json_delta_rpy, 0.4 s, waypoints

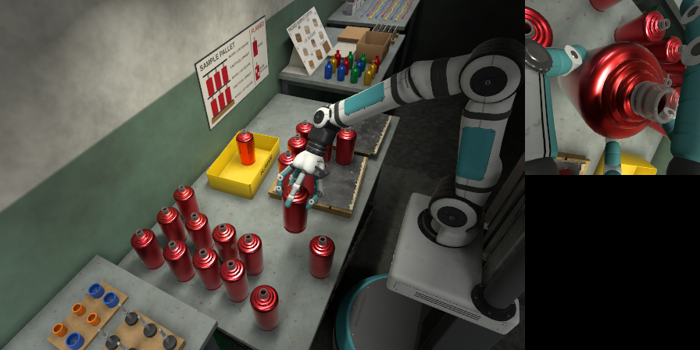R 480 98 305, 15 60 -78, 97 -24 0, 74, tips 0 -50 146, 91 -30 144, 25 37 146, -24 33 146, -89 -29 145. Base. Camera 208 711 1040, 39 -62 -69, -88 -47 -8

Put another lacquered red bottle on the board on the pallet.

{"arm": {"position": {"x": -18.9, "y": -100.6, "z": -8.5}, "rotation": {"roll": 0.1, "pitch": 0.1, "yaw": -15.4}, "grip": 0.38, "thumb": {"thumb_x": 0.0, "thumb_y": 33.8, "thumb_z": -12.7}, "index": {"index_x": -2.3, "index_y": 0.6, "index_z": 1.1}, "middle": {"middle_x": -16.9, "middle_y": -26.9, "middle_z": -12.0}, "ring": {"ring_x": 18.4, "ring_y": -25.2, "ring_z": -13.5}, "little": {"little_x": 0.4, "little_y": 0.3, "little_z": 0.2}}}
